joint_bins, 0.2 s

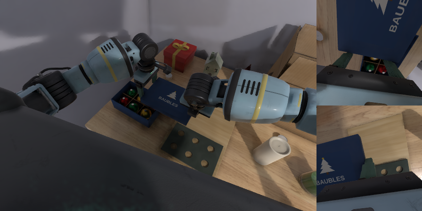R joints 98 8 -104 88 -119 78 -81, 502 3 874, 33 -9 -94, -21 -98 2, 0. L joints 72 31 -57 79 58 -96 -63, 551 232 868, 1 0 -100, -98 20 -1, 90. Torso joints 475. Base. Head 21 54. Camera 134 26 1385, 54 20 -81, 35 -94 0

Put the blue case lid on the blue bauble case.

126 114 129 117 129 130 130 0 125 139 131 133 131 129 122 209 128 128 128 128 128 128
